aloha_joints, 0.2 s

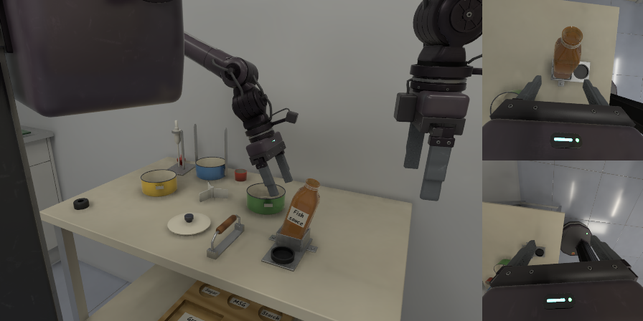R joints 135 74 -140 124 -79 6 -167, 374 -338 303, 0 0 -100, -85 -53 0, 110. L joints 80 30 -110 99 -41 -11 83, 457 -6 157, 14 -40 -91, -94 -34 0, 84. Torso joints 935. Base. Camera -115 -494 478, 63 70 -33, 74 -67 0
[1.393, 0.519, -1.926, 1.731, -0.710, -0.190, 1.448, 0.76, 2.351, 1.294, -2.440, 2.156, -1.372, 0.100, -2.917, 1.00, 0.935, 0.000, 0.000, 0.000]

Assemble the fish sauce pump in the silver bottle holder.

[1.395, 0.478, -1.921, 1.705, -0.741, -0.195, 1.471, 0.76, 2.351, 1.295, -2.440, 2.154, -1.372, 0.100, -2.919, 1.00, 0.935, 0.000, 0.000, 0.000]
